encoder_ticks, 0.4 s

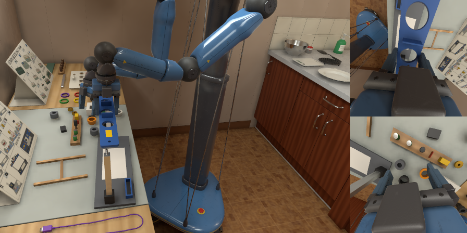R joints 43 -4 105 12 -91 -32, 378 -432 127, 26 4 -97, -16 -98 -8, 94. L joints -39 42 69 0 -109 84, 533 -158 291, 2 -2 -100, 70 -71 3, 58. Torso joints 820. Base. Camera 1177 462 813, -76 -39 -52, -50 86 8
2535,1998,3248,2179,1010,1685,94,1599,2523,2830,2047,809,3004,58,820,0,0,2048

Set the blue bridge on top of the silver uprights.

2536,1997,3248,2180,1010,1683,94,1592,2535,2775,2048,836,2981,48,820,0,0,2048
